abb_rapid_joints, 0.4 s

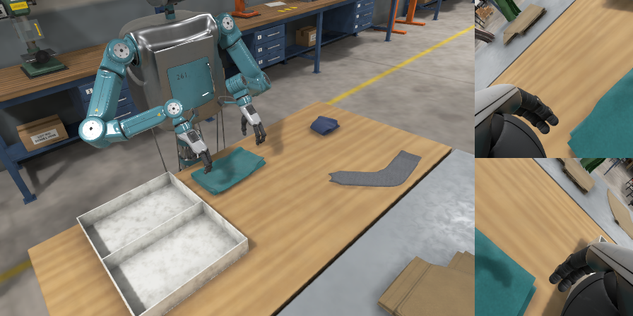R joints 34 44 -55 128 21 -88 63, 395 -172 913, -9 0 -100, 100 2 -9, 70, tips 15 4 125, 21 89 126, 4 89 126. L joints 28 21 -52 122 6 -101 57, 391 83 912, -9 0 -100, -100 -2 9, 69, tips 15 -5 124, 21 -89 125, 4 -89 125. Torso joints 371. Base. Camera 1253 -635 1594, -66 49 -57, 64 77 -8
T_ROB_R: MoveAbsJ [33.9,44.0,-55.3,128.1,21.3,-88.0,62.6], vmax, fine, tool0;
T_ROB_R: g_MoveTo 70.0;
T_ROB_R: Set_thumb [15.0,4.0,124.9];
T_ROB_R: Set_index [21.1,88.8,125.5];
T_ROB_R: Set_middle [4.0,89.2,125.8];
T_ROB_L: MoveAbsJ [28.3,20.6,-52.1,122.2,5.8,-101.3,56.7], vmax, fine, tool0;
T_ROB_L: g_MoveTo 69.4;
T_ROB_L: Set_thumb [14.9,-4.5,124.4];
T_ROB_L: Set_index [21.2,-89.0,125.4];
T_ROB_L: Set_middle [4.0,-88.9,125.3];
Set_torso [371.0];
Set_base [0.0,0.0,0.0];

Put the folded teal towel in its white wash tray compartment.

T_ROB_R: MoveAbsJ [35.8,35.8,-58.2,112.2,18.6,-79.4,57.5], vmax, fine, tool0;
T_ROB_R: g_MoveTo 70.2;
T_ROB_R: Set_thumb [15.0,3.9,124.9];
T_ROB_R: Set_index [21.1,89.1,125.5];
T_ROB_R: Set_middle [4.1,89.4,125.8];
T_ROB_L: MoveAbsJ [29.1,16.4,-53.4,107.7,2.5,-91.8,57.7], vmax, fine, tool0;
T_ROB_L: g_MoveTo 69.3;
T_ROB_L: Set_index [21.1,-88.4,125.4];
T_ROB_L: Set_middle [4.1,-89.1,125.3];
